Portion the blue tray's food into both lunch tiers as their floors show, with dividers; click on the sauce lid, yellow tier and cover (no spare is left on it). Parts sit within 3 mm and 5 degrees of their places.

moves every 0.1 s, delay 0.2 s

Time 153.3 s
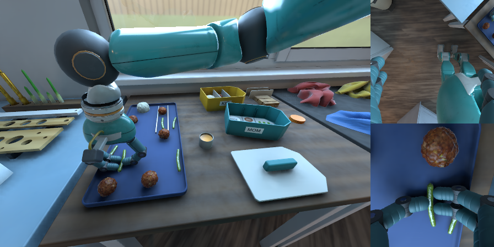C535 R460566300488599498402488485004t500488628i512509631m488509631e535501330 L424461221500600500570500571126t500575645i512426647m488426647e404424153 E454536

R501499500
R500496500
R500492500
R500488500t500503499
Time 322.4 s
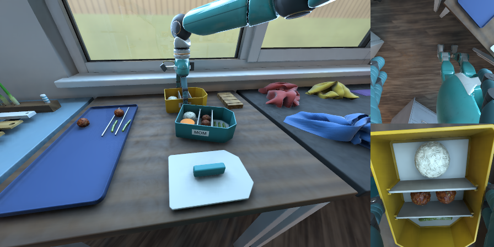C535 R497554382501600499484501599122t500431646i512569647m488569647e556480341 L424460222500600500569500572126t500575645i512426647m488426647e405424153 E454536

R500495500i500483504
R500486500
R500477500500500501500e504486502
R500467500
R500460500
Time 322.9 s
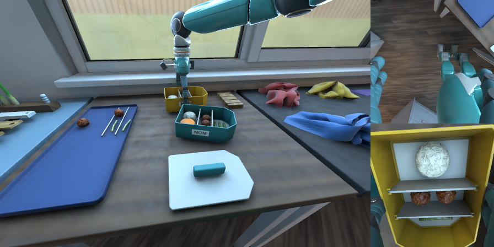C535 R497551382501600499484501599121t500431646i512569647m488569647e557479341 L424460222500600500569500572126t500575645i512426647m488426647e405424153 E454536

R500457500
R501458499
R503463493499502500500
R506471485499504500500
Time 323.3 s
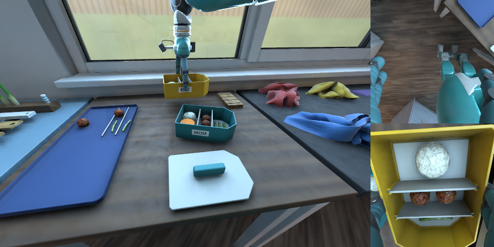C535 R497536382500600499484501599121t500431646i512569647m488569647e559471342 L424460222500600500569500572126t500575645i512426647m488426647e405424153 E454536

R510485475500506500500
R513499467500507500500
R514509464499508500500e527494495
R514511465499509500500
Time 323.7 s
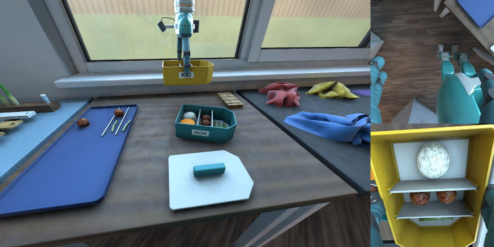C535 R499523376499600499489501599121t500431646i512569647m488569647e566465342 L424460222500600500569500572126t500575645i512426647m488426647e405424153 E454536

R514513466499509500500
R513514465499508500500
R513514465499508500500
R513513466500508500500
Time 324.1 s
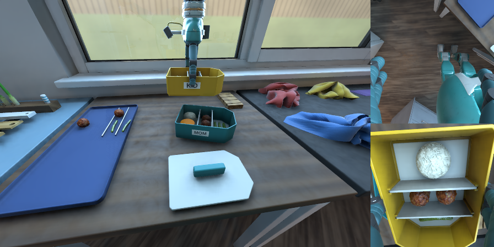C535 R505528361499600499502501600121t500431646i512569647m488569647e577464339 L424461222500600500569500572126t500575645i512426647m488426647e405424153 E454536

R513513468500508500500
R512512472499507500500
R509509478499505500500
R505506485500504499500
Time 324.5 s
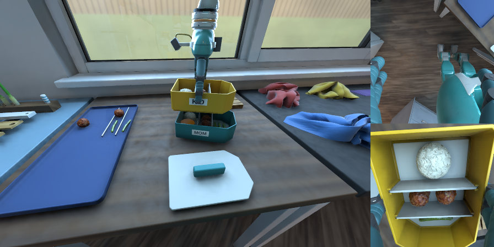C535 R511534346499600499514501599121t500431646i512569647m488569647e584462337 L424461222500600500569500572126t500575645i512426647m488426647e405424153 E454536

R502502493
R501500498499500500500
hold
hold
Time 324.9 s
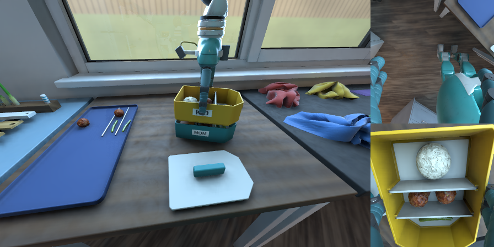C535 R513537339500600499520501598121t500431646i512569647m488569647e586462336 L424461222500600500569500572126t500575645i512426647m488426647e405424153 E454536

R499501502501500500500
R499503503501500499500
R499504502
R499503501
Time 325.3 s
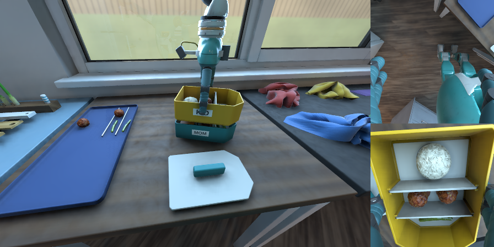C535 R513537340499600499520501598121t500431646i512569647m488569647e587462336 L424461222500600500569500572126t500575645i512426647m488426647e405424153 E454536

R500502500
R500502500
R500502500
R500501500
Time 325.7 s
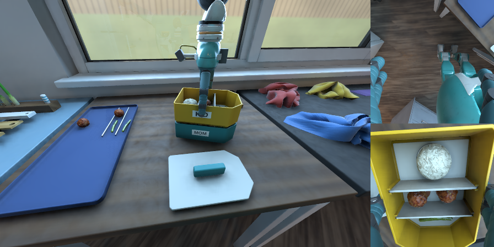C535 R513539340500600499520501598121t500431646i512569647m488569647e586464336 L424461222500600500569500572126t500575645i512426647m488426647e405424153 E454536

R500501500501500500500
R500502500
R500503500
R500502501
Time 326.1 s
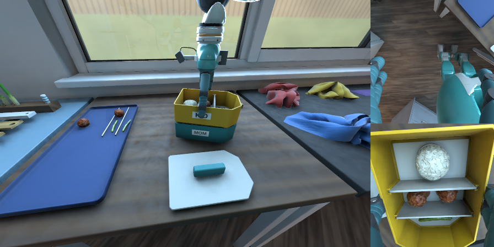C535 R513540340500600500519500598121t500431646i512569647m488569647e586464336 L424461222500600500569500572126t500575645i512426647m488426647e405424153 E454536

hold
hold
R500504500
R500507500
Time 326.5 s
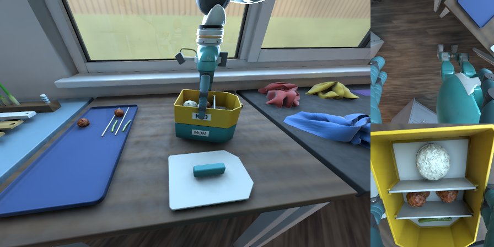C535 R513541340500600500519500598121t500431646i512569647m488569647e586464336 L424461222500600500569500572126t500575645i512426647m488426647e405424153 E454536

R500512500
R500516500
R501516500
hold
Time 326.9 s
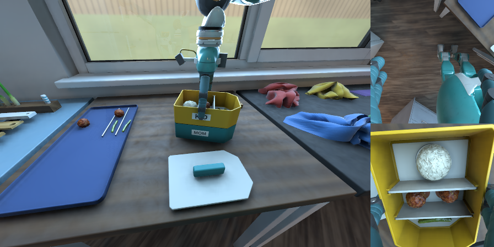C536 R515541337499600500520500598121t500430646i512569647m488569647e587465333 L425461219500600501570500572126t500575645i512426647m488426647e406424150 E454536

hold
hold
R500510500
R500506500
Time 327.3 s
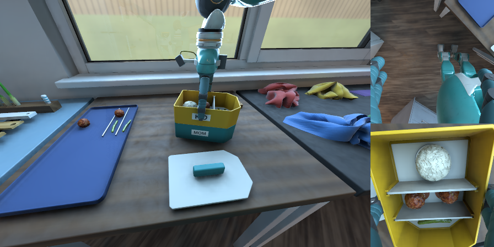C536 R515542338499600501520499598122t500430645i512569647m488568647e587466333 L425461219500600500570500572126t500575645i512426647m488426647e406424150 E454536

R500502500
R500499500
R500498500
hold
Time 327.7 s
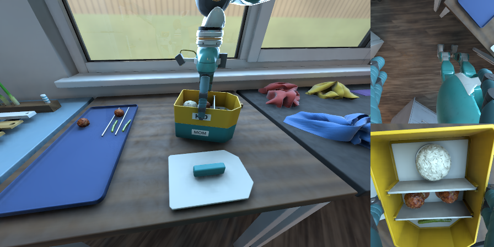C536 R515541337500600500520500598122t500430645i512568647m488568647e587465333 L425461219500600500570500572126t500575645i512426647m488426647e406424150 E454536

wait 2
R500499500t500517504i500488503m500487503
Rt500505501i500496501m500496501
R500500500t500499500i500501500m500501500
Rt500498500i500502500m500502500
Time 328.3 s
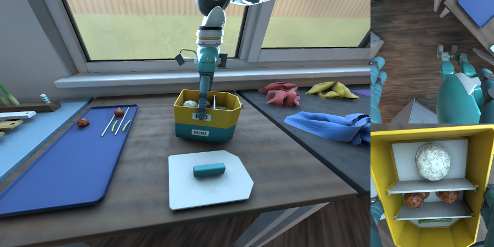C535 R513541340500600500519500598122t500430645i512569647m488569647e586465336 L424460222500600501569500572126t500575645i512426647m488426647e405424153 E454536

Rt500497501i500503501m500503501
Rt500497501i500504500m500504500
Rt500494499i500507498m500507498
Rt500495498i500506497m500506497
Rt500496497
Rt500499499i500501499m500501499
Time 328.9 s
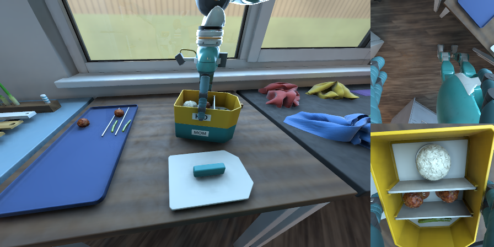C535 R513541340500600500520500598126t500423645i512575646m488575646e586465336 L424461222500600501569500572126t500575645i512426647m488426647e405424153 E454536

Rt500501500
hold
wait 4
R500495500
R500489500
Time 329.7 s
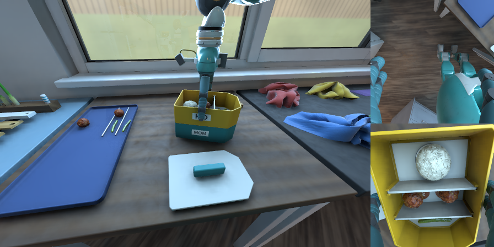C535 R513541340500600500520500598126t500421643i512578644m488578644e586465336 L424461222500600500569500572126t500575645i512426647m488426647e405424153 E454536

R500482500
R500477500
R500475500
R500478500e503487498
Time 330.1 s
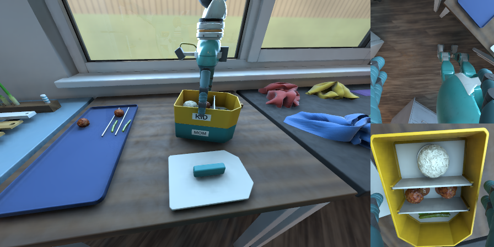C535 R513537340500600500520500598126t500421643i512578644m488578644e586463336 L424461222500600500569500572126t500575645i512426647m488426647e405424153 E454536

R501488499e501491499
hold
R500501500
hold
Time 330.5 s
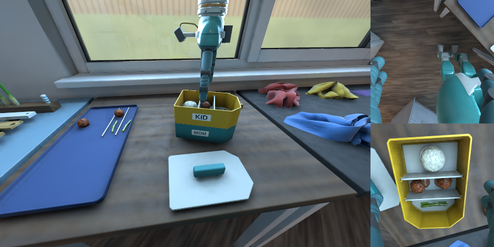C535 R513528340500600500519500598126t500421643i512578644m488578644e587458335 L424461222500600501569500572126t500575645i512426647m488426647e405424153 E454536

hold
hold
Rt500506503i500496502m500497502
Rt500534512i500480508m500481508
Rt500568511i500458512m500459512
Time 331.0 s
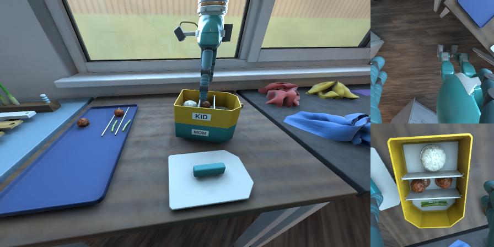C535 R513528340500600500519500598126t500421643i512578644m488578644e587458336 L424460222500600501569500572126t500575645i512426647m488426647e405424153 E454536

Rt500594496i500438509m500440510
Rt500589478i500453505
Rm500470501
Rt500528483i500490500m500488499
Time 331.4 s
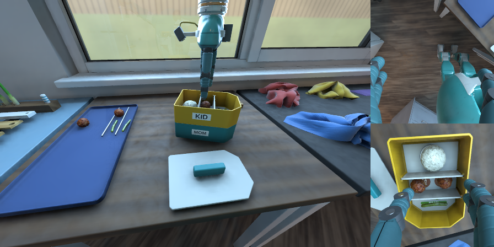C535 R513528340500600500519500598049t500479656i512544656m488545656e587458336 L424460222500600500569500572126t500575645i512426647m488426647e405424153 E454536

Rt500515490i500492499m500492499
Ri500491499
R501500499500495500500t500513491i500491499
R502500497500486500500t500513490i500492500m500491500
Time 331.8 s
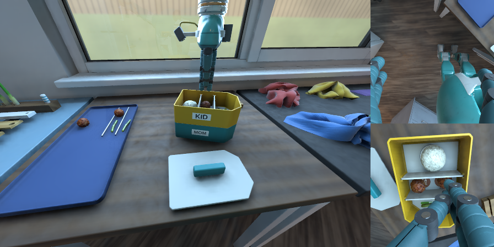C535 R513528340500600500519500598000t500522643i512525657m488525657e587458336 L424460222500600500569500572126t500575645i512426647m488426647e405424153 E454536

R504499494500476500500t500512490
R506499492500466500500t500513489m500491500
R507500490500459500500t500514488i500489499m500491499
R508501490500456500500t500516487i500488499m500489499
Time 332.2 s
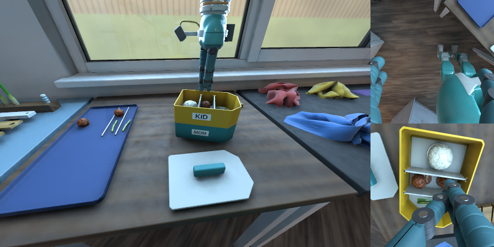C535 R514527339500600500493500600000t500521643i512526658m488526658e588457335 L424460222500600500569500572126t500575645i512426647m488426647e405424153 E454536

R509500490499454500500t500516487i500488499m500486498
R508500490499453500500t500516487i500488499
R507501490500456500500m500488499
R506502491500459500500t500516486m500492499
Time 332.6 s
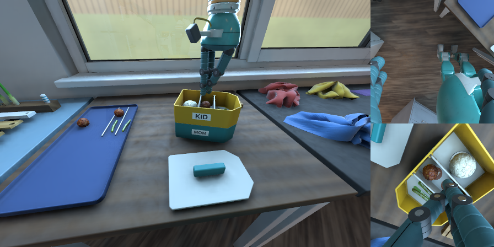C535 R518527334500600500433500574000t500520644i512523658m488523658e591455333 L424460222500600500569500572126t500575645i512426647m488426647e405424153 E454536

R505502494499466500500m500489499
R503503497499476500500t500520483m500493499
R501503499500486500500t500519483
R500502499t500516486m500492499
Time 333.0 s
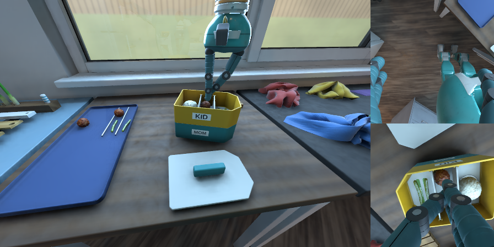C535 R520528331500600500404500527000t500519643i512522658m488522658e593454332 L424460222500600500569500572126t500575645i512426647m488426647e405424153 E454536

Rt500517484i500490499m500489499
Rt500518483
Rt500519481m500490499
R500504500t500515485i500491499m500491499
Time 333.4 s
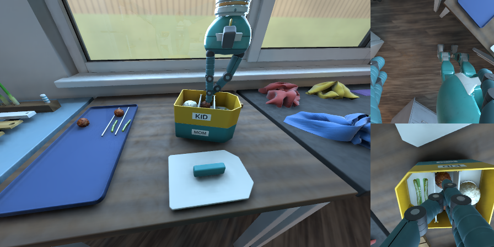C535 R520529331500600500402500519000t500519643i512522658m488523658e593454332 L424460222500600500569500572126t500575645i512426647m488426647e405424153 E454536

R500511500t500515485
R500515501t500516484i500492499m500491499
R499515501t500516485
R499512500t500516484e497504502
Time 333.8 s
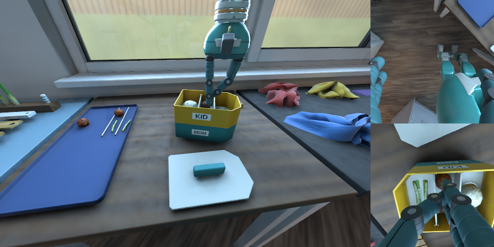C535 R520532331500600500402500519000t500518642i512521658m488522658e593455332 L424460222500600500569500572126t500575645i512426647m488426647e405424153 E454536

R500508500e498501501
R500505500500500500500t500516484m500493499e497501501
R500505500
R500503502t500520481
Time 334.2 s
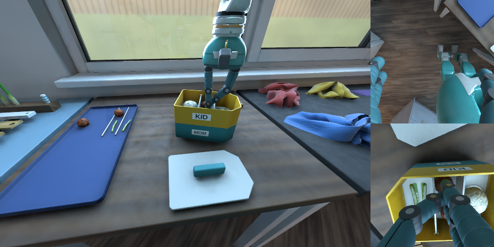C535 R520537331500600500402500519000t500517642i512520658m488521658e592457333 L424460222500600501569500572126t500575645i512426647m488426647e405424153 E454536

R501501504t500519483
R502501506
R502501507t500518483
R502501507
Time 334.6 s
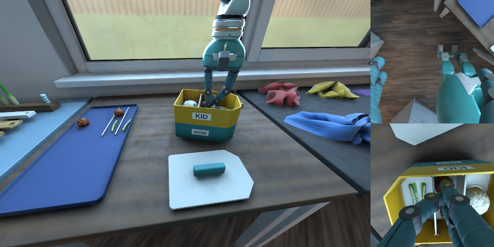C535 R520537332500600500402500519000t500516642i512520657m488520657e592457333 L424460222500600501569500572126t500575645i512426647m488426647e405424153 E454536

R502501507500500499500
R501500505
R501499503t500517484
R500495501t500518483
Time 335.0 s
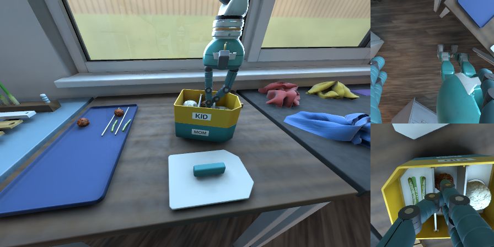C535 R521537335500600500402500519000t500516641i512520657m488520657e592457333 L424460222500600500569500572126t500575645i512426647m488426647e405424153 E454536

R500489500t500520481
R500484500t500518483
R500481501
R501483503t500518483
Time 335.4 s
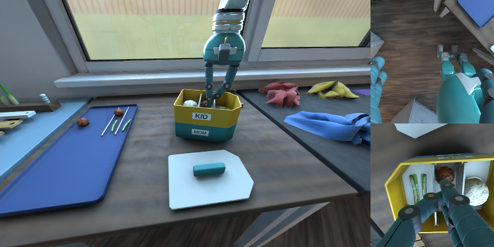C536 R520535331501600500402501519000t500516641i512520657m488520657e592457329 L424461218500600500569500572126t500575645i512426647m488426647e405424149 E454536

R501487506
R501492506
R501495505
R501498504
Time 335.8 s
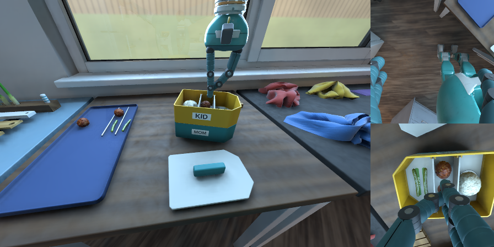C535 R521527337501600500402501519000t500516641i512520657m488520657e594453332 L424460222500600500569500572126t500575645i512426647m488426647e405424153 E454536

Rt500517484
hold
hold
R498500499500491501500
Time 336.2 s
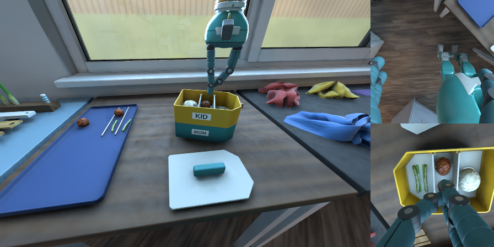C535 R522527338501600500402501519000t500516641i512519657m488520657e594452331 L424460222500600500569500572126t500575645i512426647m488426647e405424153 E454536

R496500498500481502500
R495501497500470504500
R493501496499462504500
R492500496498457504500t500521481
